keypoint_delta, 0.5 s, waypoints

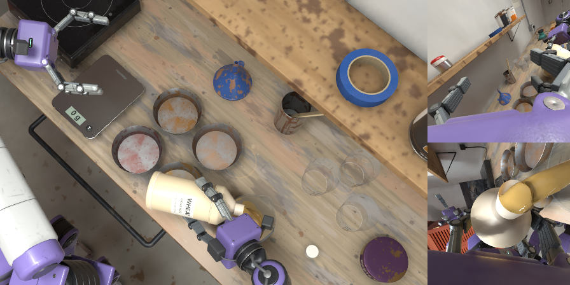R 18 1054 215, -56 39 73, -5 86 -50, 86. L -184 873 472, 99 7 -8, -10 30 -95, 128. Camera 2148, 4 95 31, 100 -4 0

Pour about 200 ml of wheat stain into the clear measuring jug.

R501499500499505495497488505 L499500500
